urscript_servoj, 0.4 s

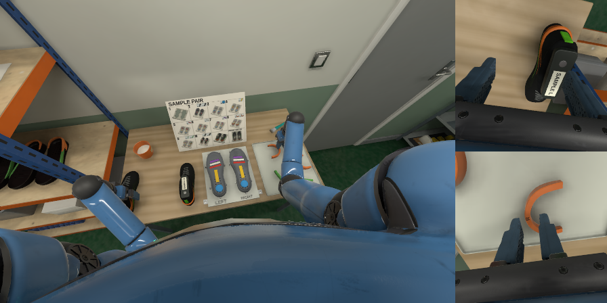R joints 23 20 80 0 -100 -24, 521 -399 71, 0 1 -100, -3 100 1, 25. L joints 35 -6 125 0 -113 -35, 342 401 142, 9 6 -99, -1 100 6, 94. Torso joints 793. Base. Head -10 60. Camera 96 -13 852, 49 -9 -87, -18 -98 0
servoj([0.3956, 0.3472, 1.3916, 0.0057, -1.7391, -0.4221]) # right
rq_move(187) # right
servoj([0.6155, -0.0986, 2.1762, -0.0010, -1.9676, -0.6131]) # left
rq_move(0) # left
set_torso([0.793])
set_base([0.000, 0.000, 0.0000])
set_head([-0.1774, 1.0490])

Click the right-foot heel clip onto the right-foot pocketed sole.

servoj([0.4019, 0.3523, 1.3737, -0.0006, -1.7250, -0.4033]) # right
servoj([0.6140, -0.0989, 2.1769, -0.0021, -1.9678, -0.6120]) # left
set_base([0.000, 0.000, 0.0002])
set_head([-0.1791, 1.0477])
